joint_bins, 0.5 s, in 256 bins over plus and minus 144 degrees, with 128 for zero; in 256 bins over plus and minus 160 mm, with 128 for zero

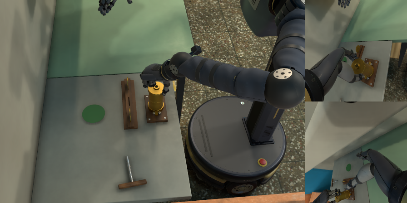R joints 37 34 -27 105 -117 58 -93, 601 -81 253, 7 96 -29, 91 -18 -38, 96, tips 15 -12 123, 21 106 124, 4 106 125, -13 107 122, -28 104 102. L joints 106 64 -125 117 81 -31 8, 481 218 123, 0 0 -100, -68 73 0, 51, tips 15 -14 124, 24 -80 126, 6 -80 126, -10 -41 58, -21 -41 53. Torso joints 722. Camera 593 1014 1057, -8 -62 -78, -99 11 1

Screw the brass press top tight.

128 128 128 128 128 128 128 255 128 128 128 128 128 128 128 128 128 128 128 128 128 128 128 118 125 141 116 160 113 73 97 128 128 128 128 128 128 128 128 128 128 127 127 128 128 128 129
